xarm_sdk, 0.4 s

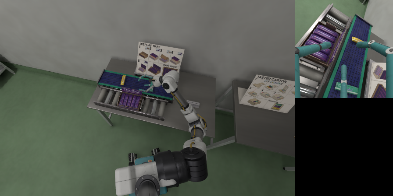R 631 -73 212, 35 67 -66, 90 -43 4, 70, tips 0 -42 200, 35 21 199, -36 21 200. Base. Head -10 62. Camera 41 -19 1111, 46 -8 -88, -17 -99 0
arm.set_servo_cartesian([631.1, -73.0, 211.8, 176.4, -48.9, 67.1])
arm.set_gripper_position(338)
arm.move_thumb(0.0, -41.5, 199.5)
arm.move_index(35.4, 20.7, 199.4)
arm.move_middle(-35.5, 20.5, 199.6)
base.move(0.0, 0.0, 0.0)
head.move(-9.9, 62.1)

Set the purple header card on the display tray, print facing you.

arm.set_servo_cartesian([624.0, -84.9, 222.6, 176.8, -48.9, 67.0])
arm.set_gripper_position(339)
arm.move_index(35.5, 20.2, 199.4)
arm.move_middle(-35.5, 21.2, 199.7)
base.move(0.0, -0.1, 0.0)
head.move(-9.8, 62.1)
